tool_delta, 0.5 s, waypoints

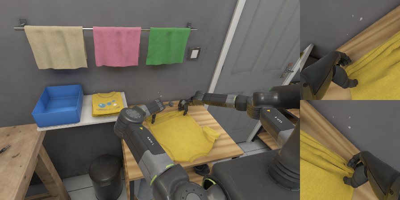R 281 715 879, -1 100 3, -38 -3 92, 38, tips 15 18 124, 21 67 125, 4 73 125, -13 65 122, -28 67 109. L 47 714 790, -1 100 3, 38 4 -93, 63, tips 15 -9 125, 21 -87 126, 4 -87 125, -13 -87 122, -28 -89 109. Base. Camera 731, 4 58 81, 100 -6 0

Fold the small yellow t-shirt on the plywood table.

R499479436504500499502t500502501i500506501m500501501r500510499l500510500 L495516438496499509483t500493500i500511500m500511500r500511500l500512500 B500500500
